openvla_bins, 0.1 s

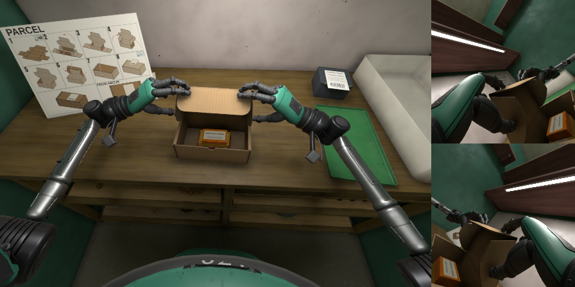R 92 -102 530, -80 -8 59, -42 -62 -66, 81, tips 13 0 124, 24 94 126, 7 98 125, -10 40 66, -21 39 59. L -101 -116 541, 87 4 50, -44 55 71, 74, tips 12 -5 125, 24 -93 126, 7 -97 125, -10 -40 63, -21 -39 57. Base. Head 3 50. Camera 541, 0 -58 -81

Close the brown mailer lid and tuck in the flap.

127 129 128 131 127 132 165 128 128 128 128 128 128 128 128 128 128 128 128 127 128 127 129 129 128 131 129 123 190 128 128 128 128 128 128 128 128 128 128 128 128 128 128 128 128 128 128 128 128
